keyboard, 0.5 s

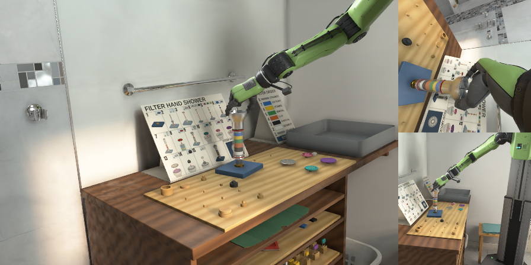R 125 197 1238, -22 75 63, -95 0 -32, 41, tips 15 8 124, 15 85 125, 6 44 71, -10 40 63. Base. Camera 427, -1 21 98, 100 6 0

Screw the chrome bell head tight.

> a2 r1 w1 k10 e39 j1 x15 index 0 -1 -1 middle 0 0 -5 ring 0 1 -4
